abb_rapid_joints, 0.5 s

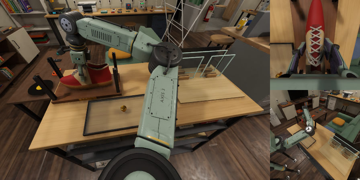R joints 15 107 -78 91 111 -91 155, 659 326 108, -2 19 -98, 97 25 3, 56. Torso joints 618. Base. Head 6 47. Camera 236 8 467, 68 7 -73, 10 -100 0
MoveAbsJ [15.4,107.1,-78.0,91.1,110.9,-90.9,154.8], vmax, fine, tool0;
g_MoveTo 55.5;
Set_torso [617.6];
Set_base [0.0,0.0,0.0];
Set_head [5.7,46.7];

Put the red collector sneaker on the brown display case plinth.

MoveAbsJ [15.4,107.2,-79.2,91.5,110.8,-90.1,154.4], vmax, fine, tool0;
g_MoveTo 47.2;
Set_base [-0.1,0.1,0.0];
